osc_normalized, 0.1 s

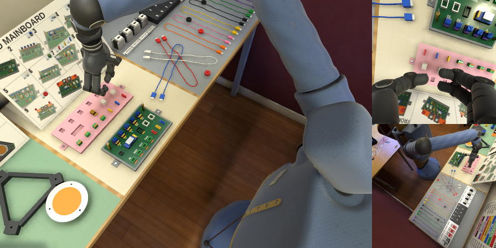R 810 -19 833, 0 4 -100, -25 97 4, 19, tips 0 -23 159, 15 19 160, -15 19 160. Base. Camera 233 352 1618, 27 -44 -85, -83 -56 3

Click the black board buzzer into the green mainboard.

[0.097, -0.051, -0.067, -0.002, 0.006, 0.056, 0.81, 0.000, 0.000, 0.000, 0.000, 0.000, 0.000, 0.000, 0.000, 0.000, 0.000, 0.000, 0.000]
